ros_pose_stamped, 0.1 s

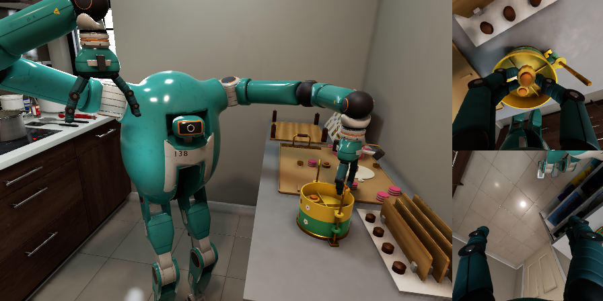R 288 -301 357, 0 0 -100, 0 100 0, 126, tips 0 -75 146, 12 74 147, -12 74 147. L 591 246 148, 1 0 -100, 34 -94 0, 23, tips 0 20 145, 12 -22 146, -12 -20 146. Base. Camera 984 -420 519, -77 52 -36, 55 83 3
right_pose: {position: {x: 0.2881, y: -0.3010, z: 0.3567}, orientation: {x: 0.000, y: -1.000, z: 0.001, w: 0.001}}
right_gripper: {position: 0.1261}
right_thumb: {thumb_x: 0.0000, thumb_y: -0.0749, thumb_z: 0.1456}
right_index: {index_x: 0.0115, index_y: 0.0736, index_z: 0.1467}
right_middle: {middle_x: -0.0115, middle_y: 0.0736, middle_z: 0.1467}
left_pose: {position: {x: 0.5908, y: 0.2464, z: 0.1479}, orientation: {x: -0.985, y: -0.173, z: -0.005, w: 0.001}}
left_gripper: {position: 0.0234}
left_thumb: {thumb_x: 0.0000, thumb_y: 0.0196, thumb_z: 0.1448}
left_index: {index_x: 0.0115, index_y: -0.0221, index_z: 0.1458}
left_middle: {middle_x: -0.0115, middle_y: -0.0196, middle_z: 0.1461}
base: {forward: 0.0000, left: 0.0000, turn_left: 0.000}

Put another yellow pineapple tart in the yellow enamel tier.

right_pose: {position: {x: 0.2885, y: -0.3009, z: 0.3565}, orientation: {x: 0.000, y: -1.000, z: 0.002, w: 0.001}}
left_pose: {position: {x: 0.5907, y: 0.2454, z: 0.1259}, orientation: {x: -0.985, y: -0.173, z: -0.004, w: 0.002}}
left_gripper: {position: 0.0086}
left_thumb: {thumb_x: 0.0000, thumb_y: 0.0115, thumb_z: 0.1420}
left_index: {index_x: 0.0115, index_y: -0.0146, index_z: 0.1436}
left_middle: {middle_x: -0.0115, middle_y: -0.0130, middle_z: 0.1442}
base: {forward: 0.0000, left: -0.0001, turn_left: 0.000}
